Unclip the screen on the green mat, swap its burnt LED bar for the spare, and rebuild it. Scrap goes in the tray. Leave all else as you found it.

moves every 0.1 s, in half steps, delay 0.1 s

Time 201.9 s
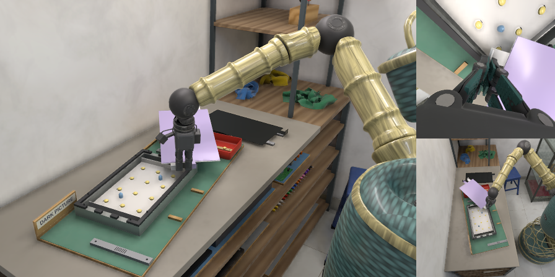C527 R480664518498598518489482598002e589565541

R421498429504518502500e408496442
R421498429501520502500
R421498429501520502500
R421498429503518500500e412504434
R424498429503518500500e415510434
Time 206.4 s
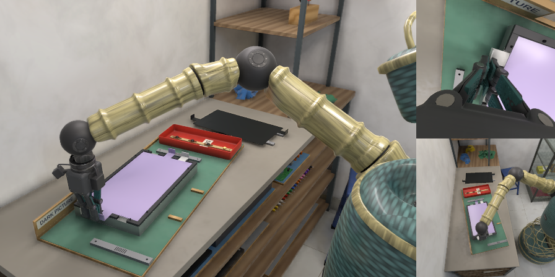C527 R423671466501600504539496592002e531579502

R500500500498500501510
hold
hold
hold
R500498500
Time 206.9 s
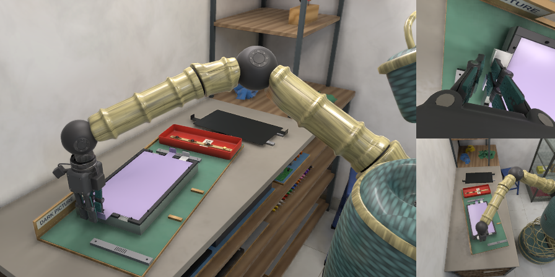C527 R423671466500600503539497592016e531579503

R501488502
R501478502
R500472500
R500474500
R500484500
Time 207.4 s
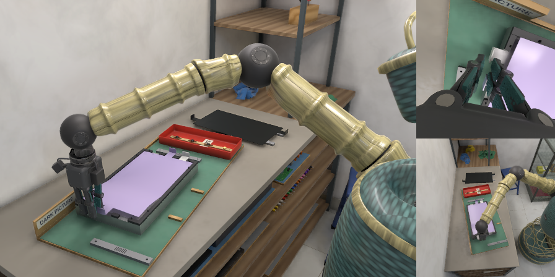C527 R423666466501600503539497592016e532577502

hold
hold
hold
R500508497
R500518497e495512506
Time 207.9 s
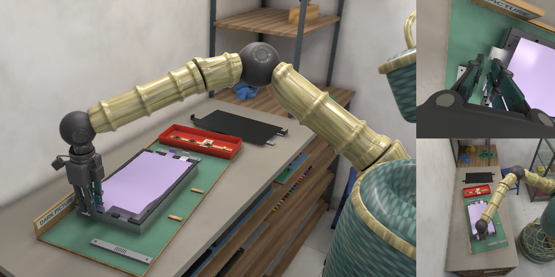C527 R423665466501600503539497592016e533576502

R499522498
R500522500
R502516499
R500510500
R500504500494502502500
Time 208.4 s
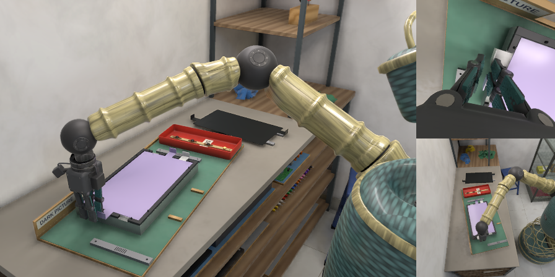C527 R423670466501600503539497592016e531579503

R501500502488502504500
R502498503486500505500
R501498502485498506500
R501498502483500508500
R501496504483500508500
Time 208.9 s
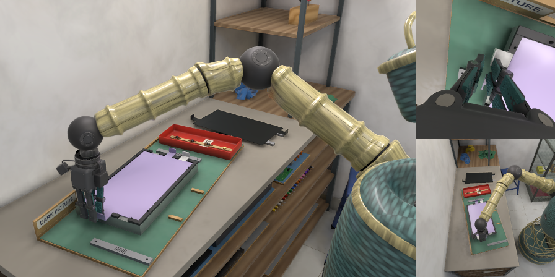C527 R423670466496600491539509591016e534581509

R502496503485500506500
R501498502488500507500e515518534
R501496502492500503500
R501494502
R500492500
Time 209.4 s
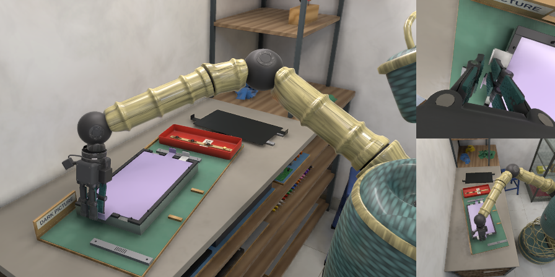C527 R423669467491598481539521590016e538585517

R499492498
R500494500
hold
hold
hold
R500492500
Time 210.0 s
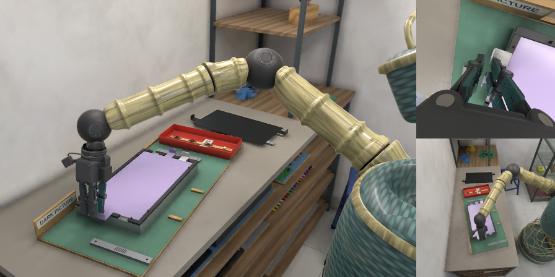C527 R423668467492598481539521590016e538584517

R500482500
R501468502
R505462504
R513466510500496500500
R522474519501494502500e524492522
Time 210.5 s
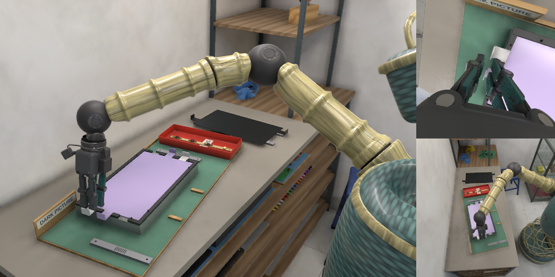C527 R424661467492598481538521590016e540581517

R535486533501492502500
R548496544503488500500
R561500557503486500500
R568500564503484500514e563498557
R577500572503480500500e570502563
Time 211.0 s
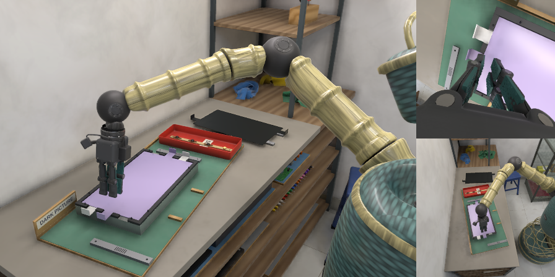C527 R436659479492598482528519594016e551578526

R579502575504480499500e575500559
R578500574504480499500e577500555
R577502572504480499500e577504552
R578502574504480499500e580506550
R579502575504480499500e581508547
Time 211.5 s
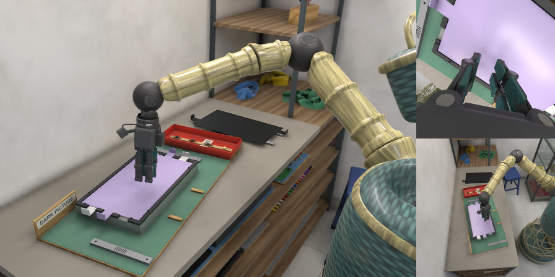C527 R458659500494599484510516598030e572578542

R581500574504480499500e583510543
R578500574504482499500e583512540
R578502574504482499500e583514537
R578502574504480499500e584514535
R581502574504480499500e587518532
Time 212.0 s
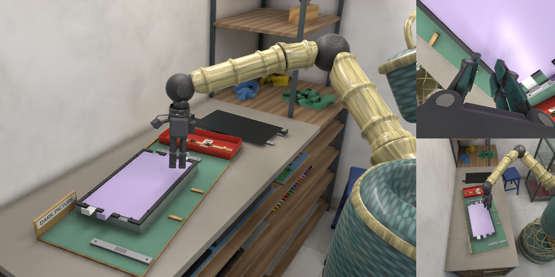C527 R480660520496599487492512599030e595581554

R578500574504480499500e586520528
R578500574504480499500e584522525
R578500574506480501500e585526523
R579500575504480499500
R579502575504480499500
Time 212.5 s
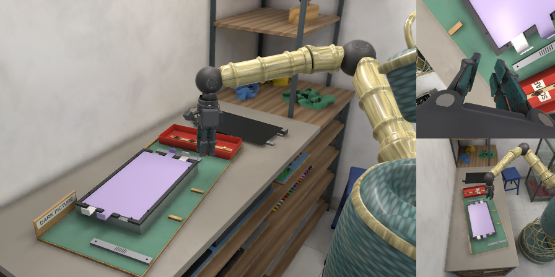C527 R502660541497599490473508596030e619588562

R578502574504480499500e584528512
R578500574506482501500e581536511
R578500574504482499500e579536508
R578502574504480499500e578534504
R578502574504480499500e578536501
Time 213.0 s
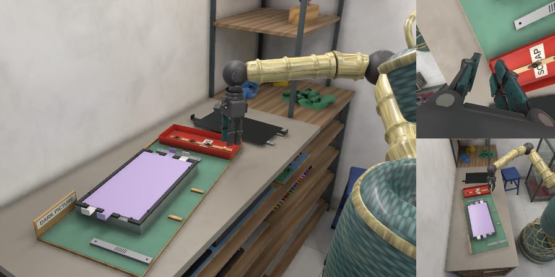C527 R523660562498600493455505589030e643596566

R578500574506480501500e574538499
R578500574506482501500e570538497
R579500575504482499500e568538494
R578500574504480499500e562538493
R578500574504480499500e561540491
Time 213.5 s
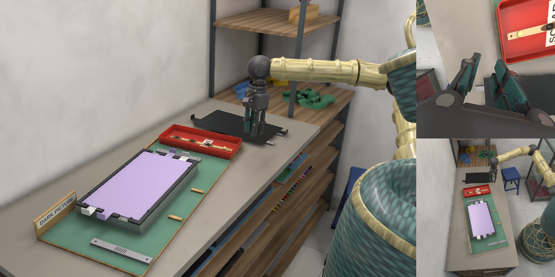C527 R545661582498600496440501580030e664607565

R577498575506480501500e556540491
R578500574506482501500
R578500574504482499500
R578500574504480499500
R571500567506482501500
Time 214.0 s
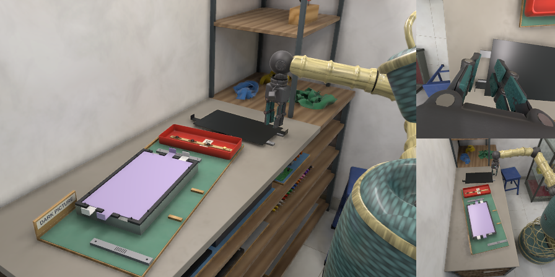C527 R567661603497600499426498567030e679619562

R563502560506484501500
R550508550504488499500
R538518537503492498500
R524530522503494498500
R514536512503496500500
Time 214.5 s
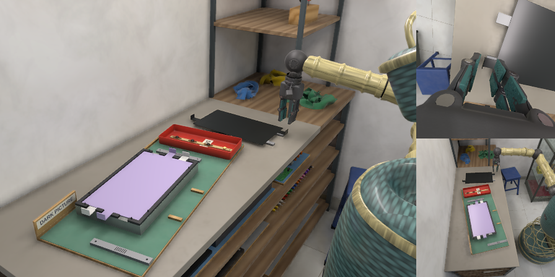C527 R581665617496600502418496557030e688626560

R505530504
R500518500
hold
hold
hold
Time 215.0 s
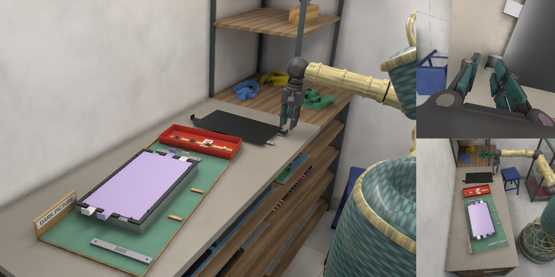C527 R583671618496600502417495556030e690629559

R496498495
hold
R496500495
R496500495
hold
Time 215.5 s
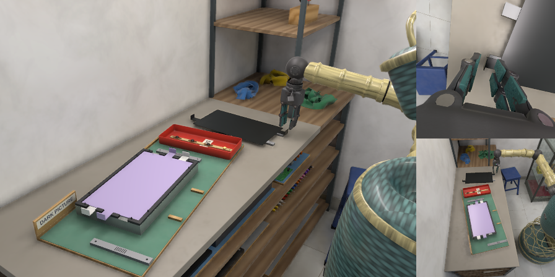C527 R582670618496600503417495556030e689628559

hold
hold
R500508500500500500483
R500516500
R500528500
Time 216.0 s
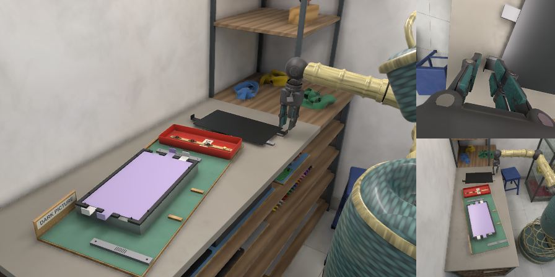C527 R582671617496600503417495556020e689629559

R500536500
R500534500
R499526498
R498516497
R498508497
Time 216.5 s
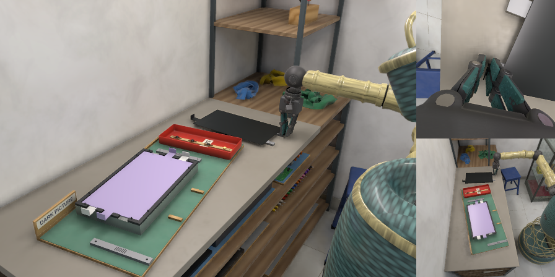C527 R582679618496600503417495556013e690630559

hold
R498508497
hold
hold
hold
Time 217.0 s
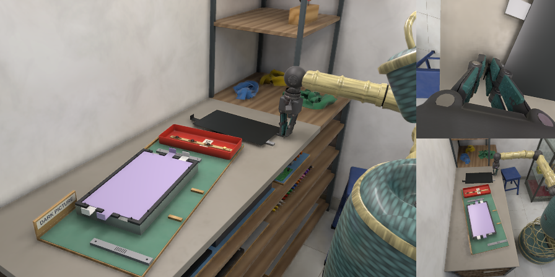C527 R581679617496600503418495556013e690630559

R501504502
R501500502
hold
R501500502
R500500500499500498487
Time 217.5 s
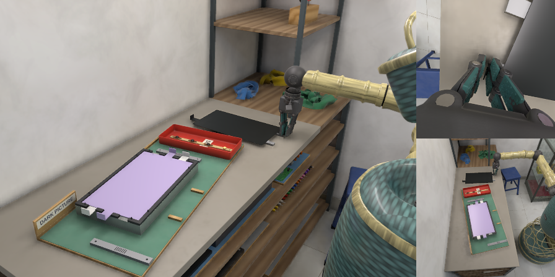C527 R582679618496600503417495556013e690630559

hold
R500500500500500500500
R500500500
hold
R499496498500500500500
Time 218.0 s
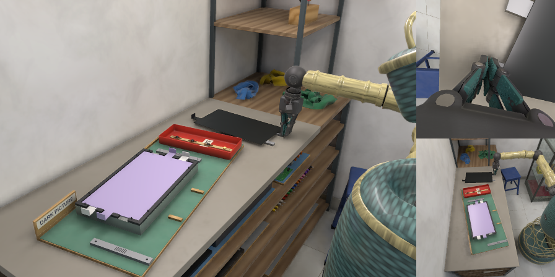C527 R582679618496600503417495556002e690631559

R499494498502500503500
R499488498506500508500
R499482496508500511500
R499484496507500510500
R498488497503500508500
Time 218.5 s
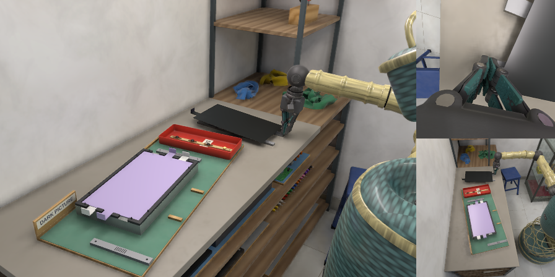C527 R582677618492599506418490556002e692632558

R498492497502500506500
hold
R496494495
hold
hold
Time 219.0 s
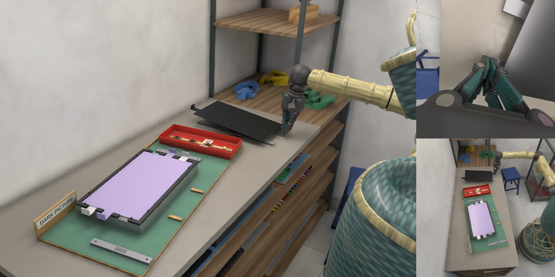C527 R582676618490599507418488556002e693633558

R499498496502500503500
R499496498
R499490498
R498480497
R496468495
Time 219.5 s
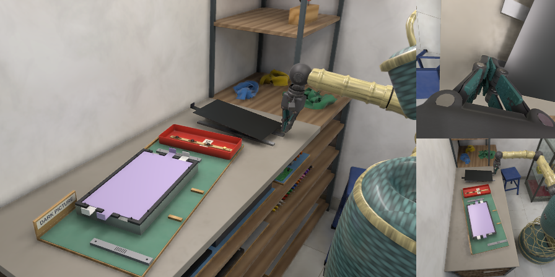C527 R582675618489599507418487556002e693633558

R491460492501502504500
R485460484500504503500
R478464474501506502500
R467472467501508502500
R459482456501510502500
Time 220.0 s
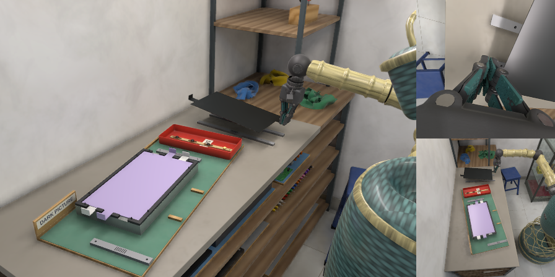C527 R578665614489599508420486559002e691630558

R451492445501512502500e483492508
R441496435500514503500
R433500428500516503500
R429500423500518503500
R428500421500520503500
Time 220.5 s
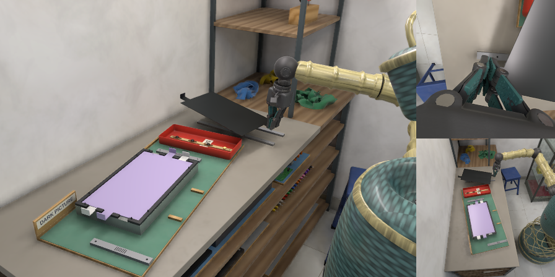C527 R562664596491599510430487570002e684623561

R429498423501520504500
R431500425500518503500
R431500425500518503500e438460511
R429500423500518503500e433460511
R427496420500518503500e429458509
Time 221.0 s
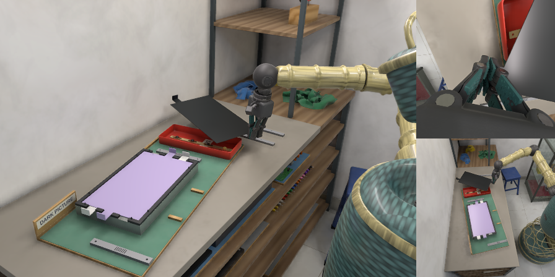C527 R542664575493599512445486582002e669610564

R427494420501518504500
R428498421502518503500
R428498421501520502500
R427496420500520503500e408456494
R427496420500518503500e410462493
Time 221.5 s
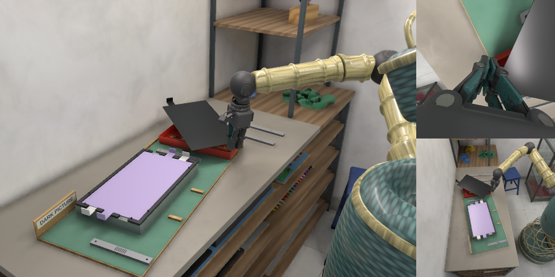C527 R523664553495599513462487592002e646596565

R428498421501518502500e406462488
R429498423502518503500e404460482
R427498420502518503500e403462478
R427496420501518502500e401466475
R428498421501518502500e401468469
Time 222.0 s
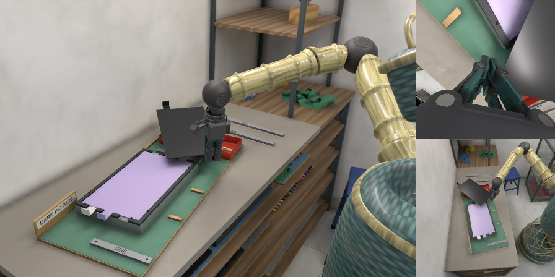C527 R503664531497599513480486597002e620585561

R428498421502518503500e403470465
R430498420502518503500e403474461
R428498421501520502500e403476458
R428498421501520502500e404478452
R427498420501518502500e406480448
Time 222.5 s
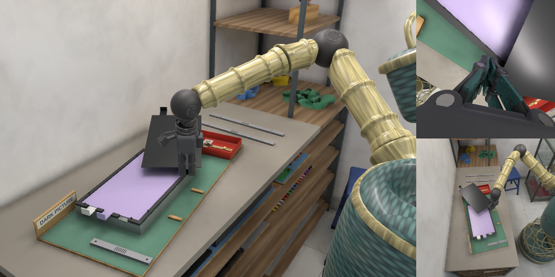C527 R483664510500599513500487599002e592577551

R428498421502518503500e409484446
R428498421502518503500e409488443
R430498420501518502500e411490439
R430498420501518502500e413492435
R429498423501518502500e417496433
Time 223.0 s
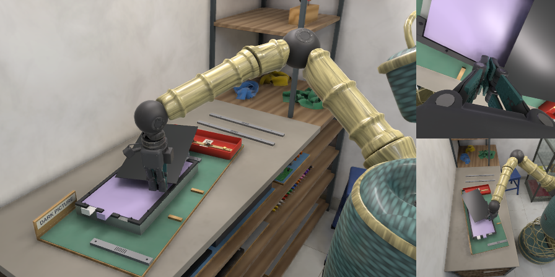C527 R463664488502599513518487597002e567574536

R431498425501518502500e420500430
R437498430501518502500e428502434
R443498438504516502500e437504440
R453498448504512502500
R462500456501508502500
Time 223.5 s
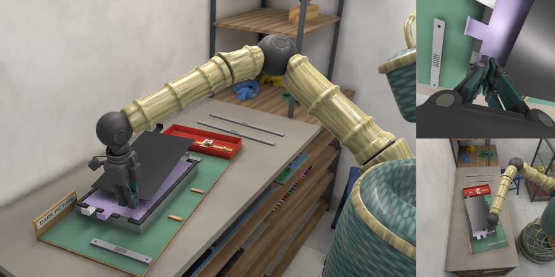C527 R446664468504599513535487593002e546575519

R471504469501506502500
R482512479501506502500
R490516487
R495514496
R497508500
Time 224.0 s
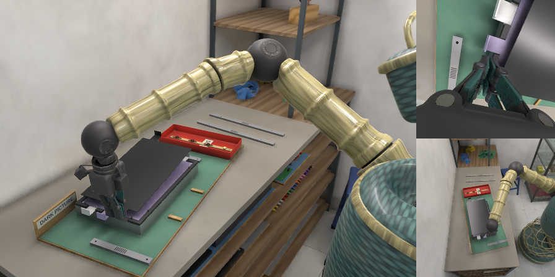C527 R440667462504599511539488591002e539576511

hold
R502498499503502498500
hold
hold
R503500500
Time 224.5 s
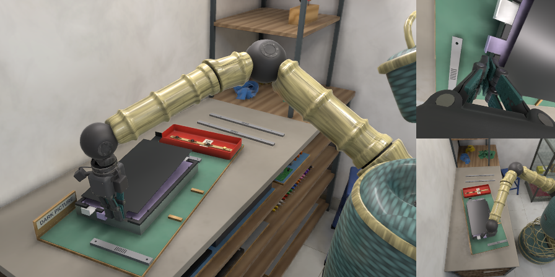C527 R440667462505599512540487591002e538577511

R506502498501500502500
R507504492502500503500e505502506
R506506488502500503500e501504504
R503508490502500503500e503498500
R501506494501498504500e503496500
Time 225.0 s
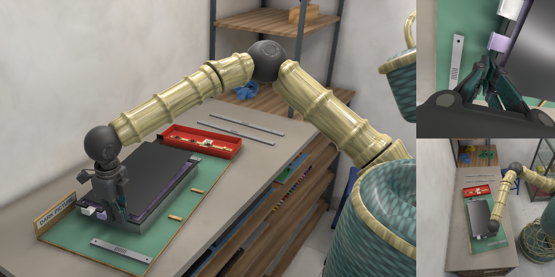C527 R441669460503599511540488591002e539577512

R500504497e502500503
R500504500498500501500e501502504
R498502497e502502503
R499498496498500501500e502502503
R499498496497500502500e505500506
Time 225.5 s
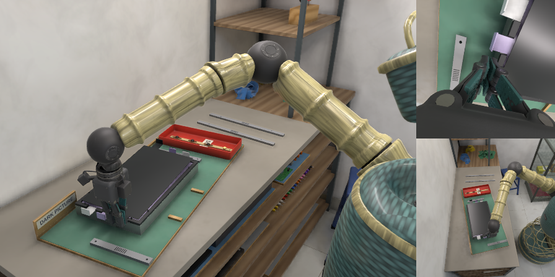C527 R441670459500600509540492591002e540578514

R500498497497500502500e506500508
R500498500496500501500e506502508
R501498502e506502508
R501498502498502501500e506498505
R501498502501504502500e504496502
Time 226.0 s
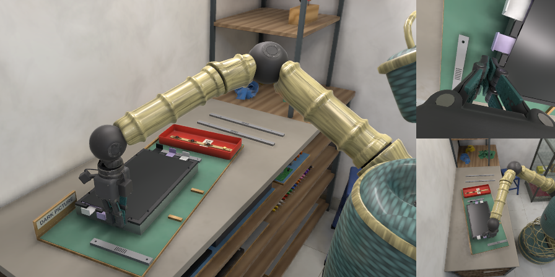C527 R441670459499600504540497592002e541579517

R500498500500504500500e501500502
R500500500498504497500e500504503
R500502500496502498500e500506503
R500502500496502498500e501506504
R500500500e501504504
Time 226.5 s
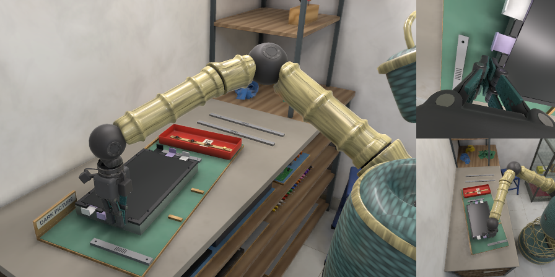C527 R441670459500600502541498591002e541580518

Re500502503
hold
hold
R500502500497500500510
hold
hold
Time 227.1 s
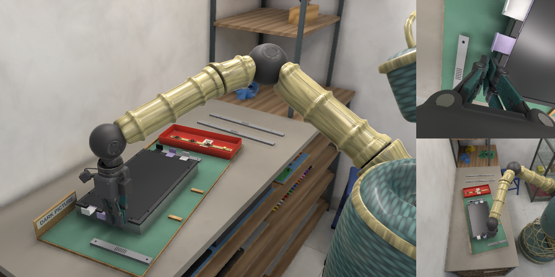C527 R441670459500600501540500591011e541581518

hold
R500504500
R500500500
R500496500
R500494500
